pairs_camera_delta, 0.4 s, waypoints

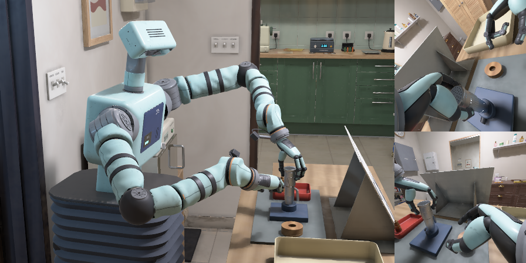R 218 173 1706, 18 44 88, 98 -1 -19, 25, tips 13 13 104, 12 65 105, 5 37 62. L 295 138 1835, 0 97 25, -76 -16 63, 38, tips 13 -14 104, 18 -65 105, 3 -65 106. Camera 729, -1 -97 -24

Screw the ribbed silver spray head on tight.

R: position x=+0 y=+0 z=+0 grip=+1 thumb thumb_x=+0 thumb_y=+1 thumb_z=+0 index index_x=+0 index_y=+1 index_z=+0 middle middle_x=+0 middle_y=+0 middle_z=-1 | L: position x=+1 y=+0 z=-1 rotation rx=-0.2 ry=-42.1 rz=-11.2 grip=+1 thumb thumb_x=+0 thumb_y=+0 thumb_z=+0 index index_x=+0 index_y=+0 index_z=+0 middle middle_x=+0 middle_y=+0 middle_z=-1
